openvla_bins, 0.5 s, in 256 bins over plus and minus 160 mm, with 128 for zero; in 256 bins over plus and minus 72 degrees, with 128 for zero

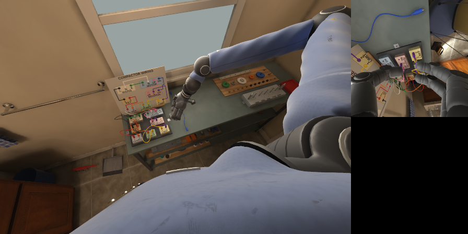R -20 -23 832, -42 54 73, 1 81 -59, 28, tips 0 -26 159, 15 24 160, -15 24 160. Base. Head -19 58. Camera 1734, 0 -52 -85

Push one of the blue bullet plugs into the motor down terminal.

156 136 130 151 100 63 46 128 128 128 128 128 128 128 128 128 128 128 128 128 128
